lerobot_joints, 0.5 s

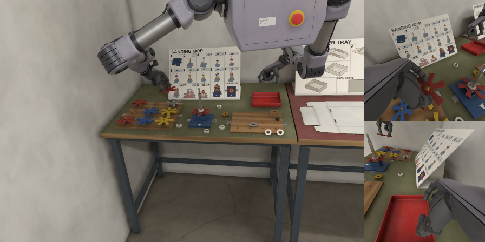R joints 18 2 82 42 -92 -39, 482 -152 866, -34 22 -92, 62 78 -4, 21, tips 15 22 108, 23 71 109, 5 43 74, -11 40 66, -27 37 59. L joints -22 65 112 84 -44 -3, 379 392 945, -17 -37 -92, -95 32 5, 19, tips 14 -23 124, 22 -68 125, 5 -45 63, -12 -42 56, -28 -40 51. Torso joints 553. Base. Camera -994 308 1494, 88 2 -47, -4 -99 -10
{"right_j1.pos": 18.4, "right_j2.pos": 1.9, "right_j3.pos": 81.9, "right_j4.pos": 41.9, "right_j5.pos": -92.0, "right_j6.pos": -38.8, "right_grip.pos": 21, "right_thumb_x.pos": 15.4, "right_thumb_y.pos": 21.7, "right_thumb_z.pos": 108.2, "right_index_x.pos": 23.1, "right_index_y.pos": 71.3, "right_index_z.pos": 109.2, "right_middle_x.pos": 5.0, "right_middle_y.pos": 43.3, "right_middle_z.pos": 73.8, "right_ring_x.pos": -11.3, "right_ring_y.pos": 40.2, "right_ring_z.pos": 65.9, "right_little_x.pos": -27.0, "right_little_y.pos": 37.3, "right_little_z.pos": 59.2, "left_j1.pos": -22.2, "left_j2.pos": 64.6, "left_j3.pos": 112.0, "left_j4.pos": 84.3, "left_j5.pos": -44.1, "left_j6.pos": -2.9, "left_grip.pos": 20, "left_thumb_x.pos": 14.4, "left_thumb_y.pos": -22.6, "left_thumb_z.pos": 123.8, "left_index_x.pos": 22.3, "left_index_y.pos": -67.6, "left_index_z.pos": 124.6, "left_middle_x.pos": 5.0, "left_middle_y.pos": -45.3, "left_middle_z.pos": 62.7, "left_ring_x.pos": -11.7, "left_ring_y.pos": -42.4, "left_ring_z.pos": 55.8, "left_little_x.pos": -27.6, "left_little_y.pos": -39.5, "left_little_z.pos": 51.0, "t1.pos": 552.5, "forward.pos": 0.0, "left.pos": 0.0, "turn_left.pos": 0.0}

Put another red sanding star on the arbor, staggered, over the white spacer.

{"right_j1.pos": 18.4, "right_j2.pos": 1.9, "right_j3.pos": 81.9, "right_j4.pos": 42.0, "right_j5.pos": -92.0, "right_j6.pos": -38.8, "right_grip.pos": 22, "right_thumb_x.pos": 14.8, "right_thumb_y.pos": 20.9, "right_thumb_z.pos": 108.5, "right_index_x.pos": 23.1, "right_index_y.pos": 71.3, "right_index_z.pos": 109.2, "right_middle_x.pos": 5.0, "right_middle_y.pos": 43.3, "right_middle_z.pos": 73.9, "right_ring_x.pos": -11.6, "right_ring_y.pos": 40.5, "right_ring_z.pos": 65.2, "right_little_x.pos": -27.3, "right_little_y.pos": 37.7, "right_little_z.pos": 58.9, "left_j1.pos": -11.3, "left_j2.pos": 52.6, "left_j3.pos": 121.5, "left_j4.pos": 84.1, "left_j5.pos": -72.8, "left_j6.pos": -15.7, "left_grip.pos": 4, "left_thumb_x.pos": 17.0, "left_thumb_y.pos": -36.4, "left_thumb_z.pos": 120.8, "left_index_x.pos": 21.4, "left_index_y.pos": -54.4, "left_index_z.pos": 120.8, "left_middle_x.pos": 5.0, "left_middle_y.pos": -45.1, "left_middle_z.pos": 63.2, "left_ring_x.pos": -11.6, "left_ring_y.pos": -42.4, "left_ring_z.pos": 55.7, "left_little_x.pos": -27.4, "left_little_y.pos": -39.6, "left_little_z.pos": 50.9, "t1.pos": 552.5, "forward.pos": -0.2, "left.pos": 0.0, "turn_left.pos": 0.0}
